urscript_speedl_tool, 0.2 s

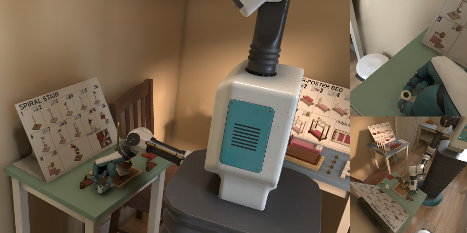R -174 834 1161, -11 91 -41, -97 0 26, 5, tips 15 32 124, 16 60 126, 6 44 66, -10 41 59, -21 40 54. Base. Camera 872, 4 42 91, 99 -10 0

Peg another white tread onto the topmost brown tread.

speedl(in_tool([0.046, -0.030, -0.173, -0.01, 0.02, 0.02]), a=5)
rq_move(255)
set_thumb([0.000, 0.000, 0.000])
set_index([0.000, 0.000, 0.000])
set_middle([0.000, 0.000, 0.000])
set_ring([0.000, 0.000, 0.000])
set_little([0.000, 0.000, 0.000])
set_base([0.000, 0.000, 0.00])
